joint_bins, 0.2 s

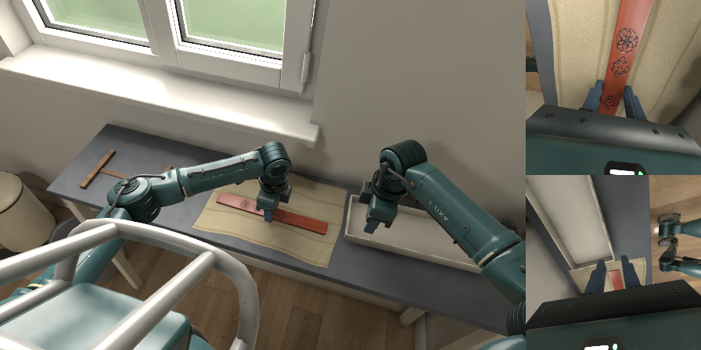R joints 114 44 -111 89 -73 86 -47, 508 -249 120, 0 0 -100, -100 3 0, 28. L joints 80 4 -79 63 76 -95 -34, 535 -13 15, 1 0 -100, 100 -4 1, 37. Torso joints 276. Base. Camera 67 -121 758, 61 17 -78, 29 -96 1

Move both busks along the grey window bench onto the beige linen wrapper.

128 128 128 128 128 128 128 65 128 128 128 128 128 128 128 105 128 128 128 128
